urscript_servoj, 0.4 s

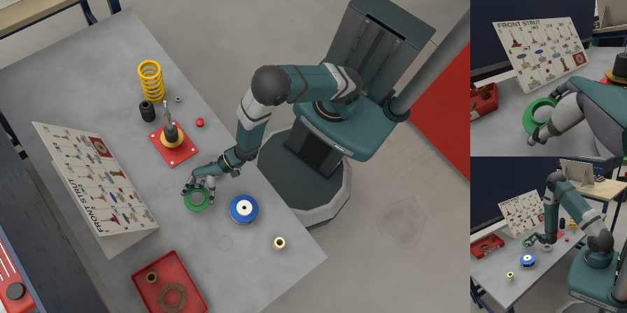R joints 23 49 131 -60 63, 550 -164 54, 71 29 -64, 37 -93 0, 58, tips 15 -3 125, 15 96 127, 6 44 64. Torso joints 576. Base. Camera 825 138 1372, -33 -21 -92, -64 77 6
servoj([0.3939, 0.8623, 2.2919, -1.0468, 1.1048])
rq_move(101)
set_thumb([0.015, -0.003, 0.125])
set_index([0.015, 0.096, 0.127])
set_middle([0.006, 0.044, 0.064])
set_torso([0.576])
set_base([0.000, 0.000, 0.0000])

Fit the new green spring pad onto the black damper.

servoj([0.4161, 0.5070, 2.4084, -0.8085, 1.1036])
rq_move(141)
set_thumb([0.016, 0.002, 0.126])
set_index([0.016, 0.092, 0.128])
set_middle([0.006, 0.045, 0.063])
set_base([0.000, 0.000, 0.0004])
